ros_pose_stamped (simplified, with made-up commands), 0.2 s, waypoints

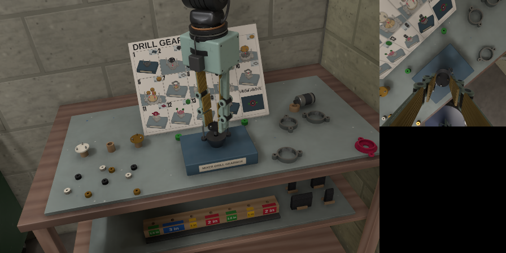R 585 -490 134, 0 0 -100, -77 -64 0, 41. Camera -162 -364 637, 82 -6 -56, -15 -98 -11
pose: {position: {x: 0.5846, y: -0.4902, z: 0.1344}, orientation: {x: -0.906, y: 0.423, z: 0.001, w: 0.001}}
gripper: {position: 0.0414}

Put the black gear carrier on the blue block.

pose: {position: {x: 0.5846, y: -0.4902, z: 0.1304}, orientation: {x: -0.906, y: 0.423, z: 0.001, w: 0.001}}
gripper: {position: 0.0339}
